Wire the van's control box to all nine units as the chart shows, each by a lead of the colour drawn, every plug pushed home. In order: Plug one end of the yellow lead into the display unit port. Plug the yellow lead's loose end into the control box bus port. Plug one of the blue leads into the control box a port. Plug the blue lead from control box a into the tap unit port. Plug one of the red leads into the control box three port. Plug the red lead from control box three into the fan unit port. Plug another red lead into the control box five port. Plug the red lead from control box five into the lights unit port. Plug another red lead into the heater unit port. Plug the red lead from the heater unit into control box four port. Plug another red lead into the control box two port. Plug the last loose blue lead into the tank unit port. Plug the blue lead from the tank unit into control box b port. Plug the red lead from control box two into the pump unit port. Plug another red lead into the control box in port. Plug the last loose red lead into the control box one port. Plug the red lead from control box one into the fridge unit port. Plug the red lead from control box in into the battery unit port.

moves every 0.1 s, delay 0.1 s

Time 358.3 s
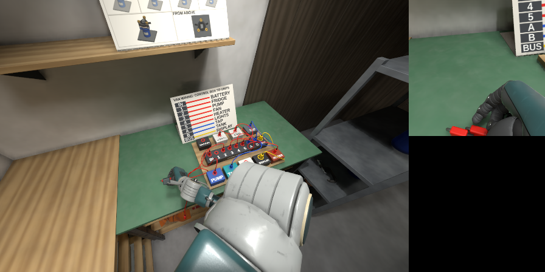C549 R453672325436577500500500600013t515527624i515566625m506543574r490540566l479539559e558631262 E446549

R489510499e491504503
R491509499e494503506
R495505499e497501505
Re500500503
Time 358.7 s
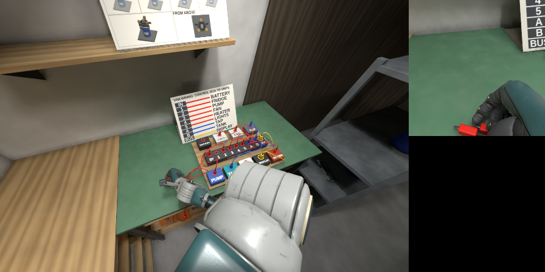C549 R449676325436577500500500600013t515527624i515566625m506543574r490540566l479539559e554633263 E446549

hold
hold
hold
R500500500
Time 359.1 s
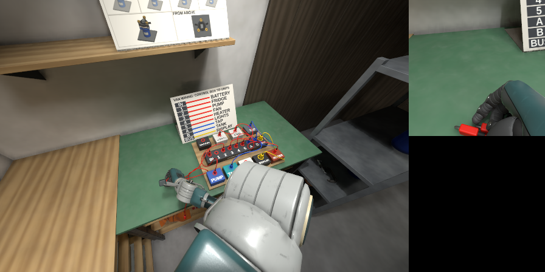C549 R449676325436577500500500600013t515527624i515566625m506543574r490540566l479539559e554633264 E446549

hold
R500500500
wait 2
Rt500504500i500496500
R500500499500501500500
Rt500504500i500496500
Rt500504500i500496500
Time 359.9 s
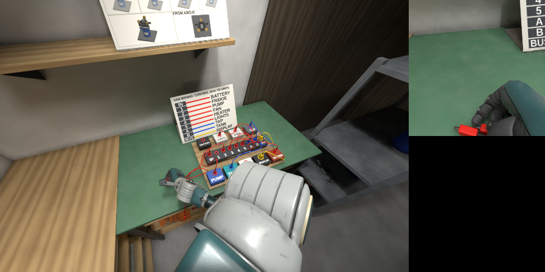C549 R449676326436577500501500600009t515529624i515564625m506543574r490540566l479539559e554633264 E446549

Ri500496500
Rt500504500i500496500
Rt500502499i500497499
R500499499t501512496i502488496m500500498r500500498l500500499
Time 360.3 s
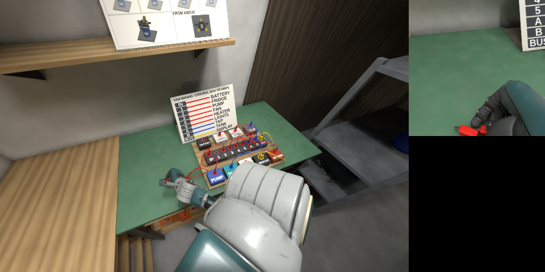C549 R449676326436577500501500600005t515532624i515561626m506543574r490540566l479539559e554633264 E446549

R500494499t502521492i504479491m500500497r500500497l500500497
R500488499t503527489i505474488m500500497l501500497
R500481499t502519494i503482493m500500497r500500497
R500479499t502518494m500500497r500500497l501501498
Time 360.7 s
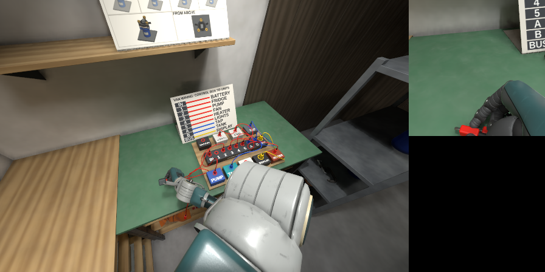C549 R449674326436577500501500600000t515536623i517557624m506543572r491540563l479539557e555633264 E446549

R499486499t503518493m500500497l500500498
R499495499t503519493i503481492m500500497r499500497l500500498
Rm500500497l500500498
Rt504520492i504480491m500500497r500501497l500501498
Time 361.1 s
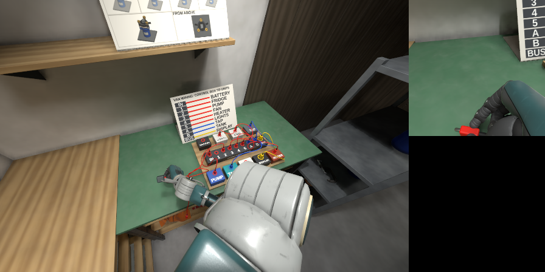C549 R449668326436577501501500600000t514536624i516557625m506544568r490540560l479539555e555633265 E446549

Rm500500497l500501498
Rt504521492i504479491m500500497r500501498l500501498
Rm500501498r499501498
Rt504522491i504479490m500501498l500501499
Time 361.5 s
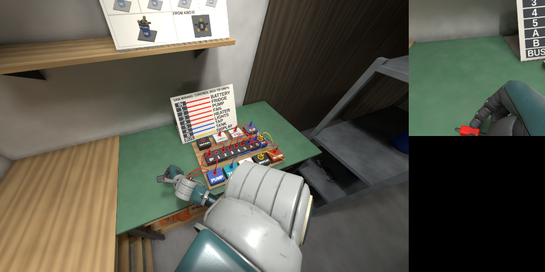C549 R449668326436577500501500600000t514536624i516557625m506544564r490541557l479541552e555633265 E446549

Ri504478490r500501499
Rr500502499
Rt504523490
Rt504524490i503477489
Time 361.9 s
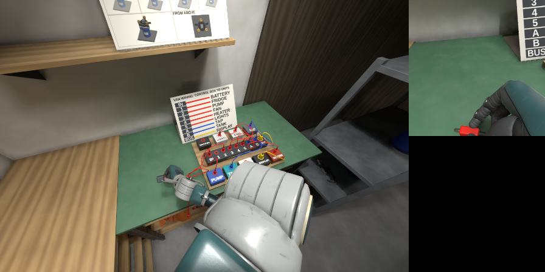C549 R449668326436577500501500600000t514536624i518557625m506545563r490542556l478542551e555633265 E446549

hold
Rt505524489i503476488
Rt506525489
R500499499501500500500
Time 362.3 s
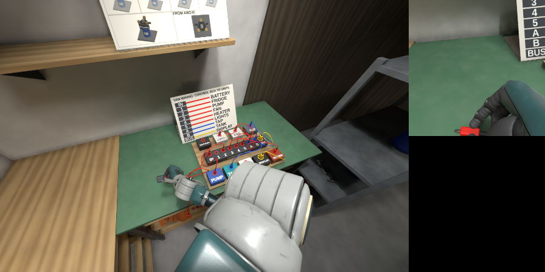C549 R449668326436577500501500600000t513536623i517557625m506545563r490543556l478542551e555633265 E446549

R503494500504498496500t506523490
R506488500506497492500e507497511
R510483501509496489500i503477489
R512480501511495487500
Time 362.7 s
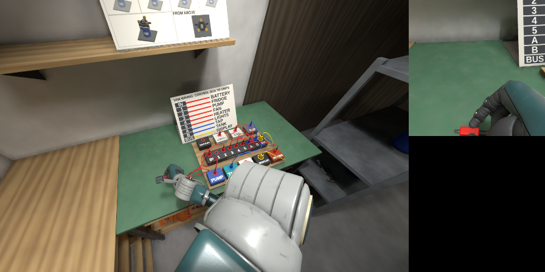C549 R451665326440580503499495600000t513537623i518557625m506545563r490543556l478542551e556632267 E446549

R513479501512495485500
R513480501512496485500t507522491i504478490
R514480502513498485500
R516480503513499486500e505497508
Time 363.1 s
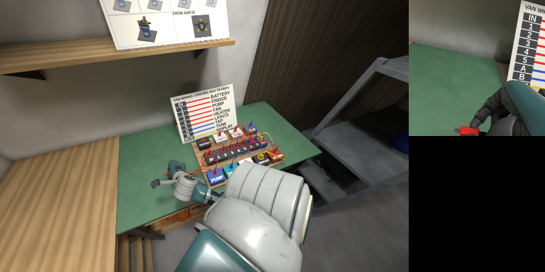C549 R457657327458590514489479597000t514536623i516557625m507545562r490543556l478542551e559631271 E446549

R517480503513500486500e506497508
R518481504513501485500
R519483504512502485500t502523491
R519484505512503485500
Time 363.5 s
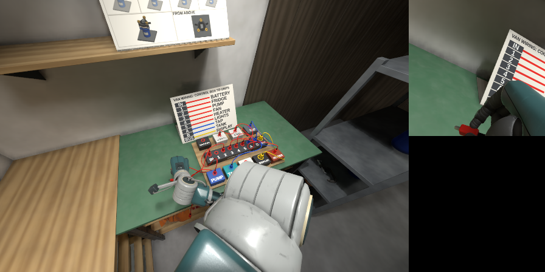C549 R465649330478592532482464592000t516536624i516557625m507545562r490543556l478542551e561630273 E446549

R519485507511505484500
R519487508510505484500
R520488509509505484500
R522489510508506483500e499499510
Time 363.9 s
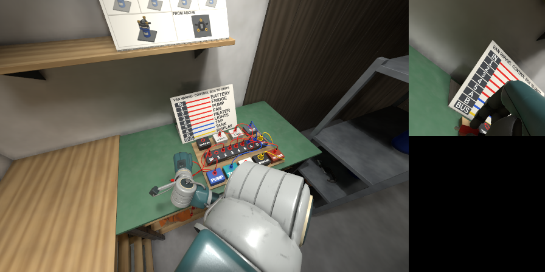C549 R475642334501588548478454586000t515536624i516557625m507545562r490543556l478542551e560630275 E446549

R524490512507507483500e500498512
R527491515506506482500e504496512
R533493520504506482500e510493514
R537496525501506482500e515489516
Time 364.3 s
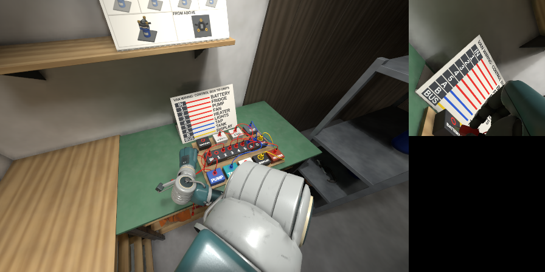C549 R487637340528578556473451583000t515536624i516557625m507545562r490543556l478542551e561629279 E446549

R540501529497505482500e518485518
R540506531495505483500e519483517
R536515531493504483500e514486516
R530524527491504484500e507491514
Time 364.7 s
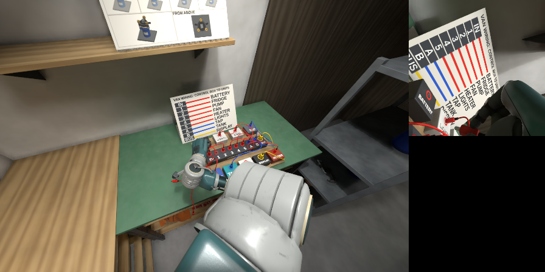C549 R505638352552569550468461586000t515536624i516557625m507545562r490543556l478542551e568623286 E446549

R520531520488503486500e499497512
R510534513486502489500e494500510
R504528507487501494500
R501518502491500498500
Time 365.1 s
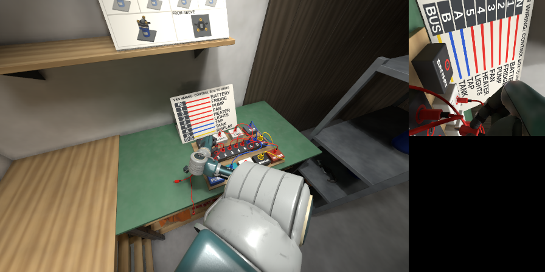C549 R515650361568564536466485593000t515536624i516557625m507545562r490543556l478542551e568621291 E446549

R500508499495500499500
hold
Rt502523491
hold
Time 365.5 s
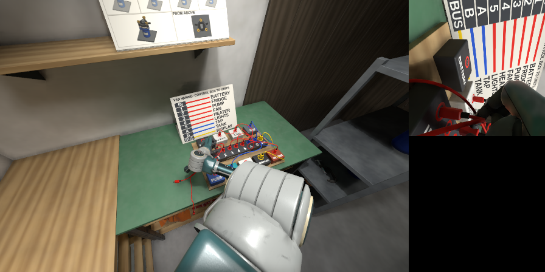C549 R516655362570565530466494594000t515536624i516557625m507545562r490543556l478542551e567622292 E446549

R500500499
R499503498499500497500
R498505498497500494500
R497504498
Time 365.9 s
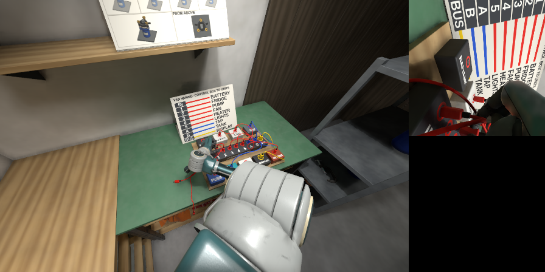C549 R516656362571564529466495594000t514536624i516557625m507545562r490543556l478542551e566622292 E446549

R499503499
R500503499t504524490i504477490
R500504499
hold
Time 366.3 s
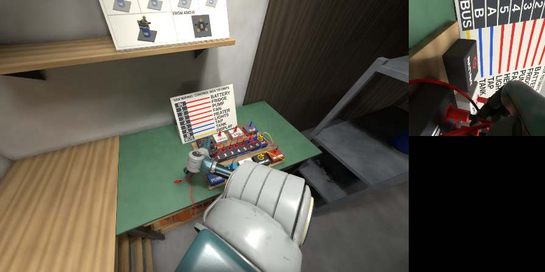C549 R515658362573562528465498594000t514536624i516557625m507545562r490543556l478542551e565623293 E446549

Rt504524490i503476489
R501501498
hold
hold
